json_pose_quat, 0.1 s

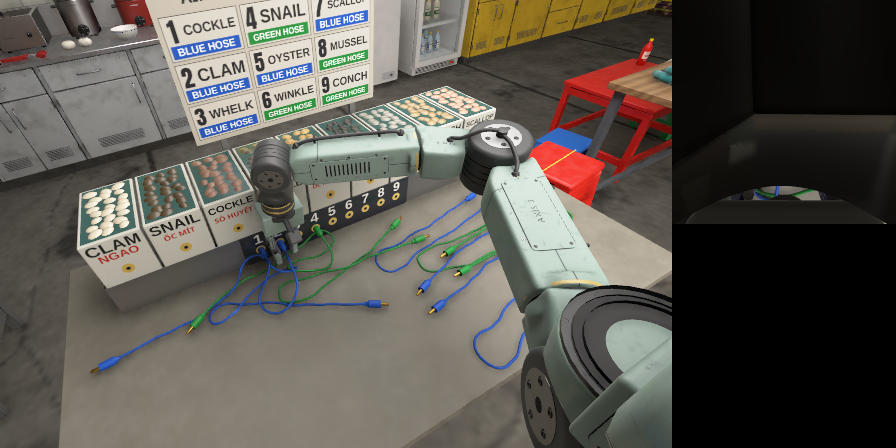R 777 135 42, 18 0 -98, 0 -100 0, 29. Base. Camera 213 267 608, 68 -31 -67, -47 -88 -6
{"arm": {"position": [0.777, 0.135, 0.042], "rotation": [0.000, 0.996, 0.000, 0.091], "gripper": 0.029}, "base": [0.000, 0.000, 0.000]}

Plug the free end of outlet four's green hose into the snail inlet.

{"arm": {"position": [0.773, 0.136, 0.046]}}
